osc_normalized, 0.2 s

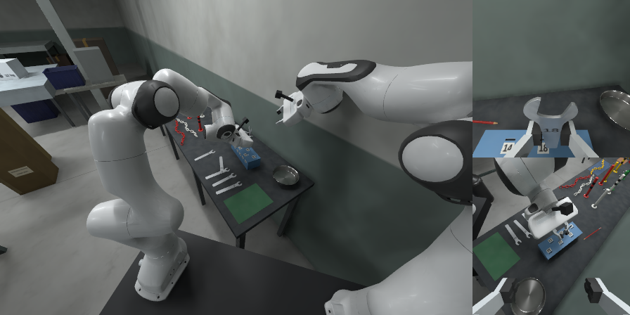R 644 10 365, 3 69 -72, 99 6 11, 80. L 700 157 192, 61 -71 -34, -76 -65 0, 19. Camera -84 22 741, 71 20 -68, 27 -96 0

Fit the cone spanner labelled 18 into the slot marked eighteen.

[0.001, -0.001, 0.000, 0.000, 0.000, 0.000, -1.00, 0.109, -0.007, -0.039, 0.003, -0.006, 0.000, 0.99]
